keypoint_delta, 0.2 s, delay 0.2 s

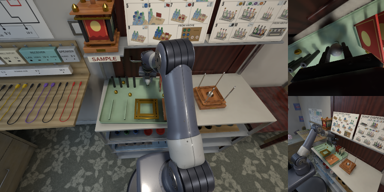R 28 619 631, 3 98 21, 99 0 -13, 38. Base. Camera 691, 0 78 62, 100 0 0

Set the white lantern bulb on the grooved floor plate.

R540485437501500494490500506 B500500500
